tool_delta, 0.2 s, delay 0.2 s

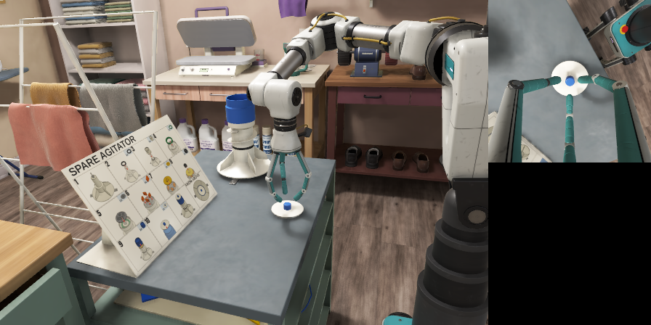R 87 534 953, 0 100 1, 10 1 -100, 39, tips 0 -26 200, 23 13 199, -22 13 199. Base. Camera 586, -3 41 91, 100 7 0

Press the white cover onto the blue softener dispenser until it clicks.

R501500516499500499501t500500500i500500500m500500500 B500500500
